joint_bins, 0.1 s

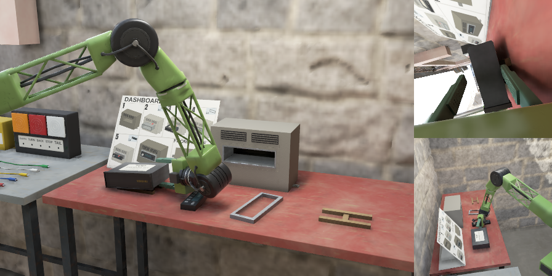R joints -6 65 93 56 95 -71, 769 275 61, -62 77 -13, 9 -10 -99, 73. Torso joints 711. Base. Camera 728 -1175 550, 13 96 -25, 99 -14 -1

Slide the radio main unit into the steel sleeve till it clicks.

128 128 128 128 128 128 99 128 128 128 128
